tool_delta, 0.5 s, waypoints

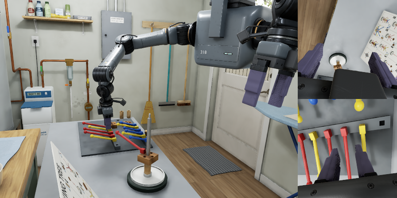R -205 436 1128, 1 98 20, 33 19 -92, 32. L 262 116 486, -16 99 -1, -84 -14 -53, 94. Base. Camera 550, 1 24 97, 100 -4 0

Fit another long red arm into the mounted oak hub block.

R498495567501502508500 L500499501 B500500500
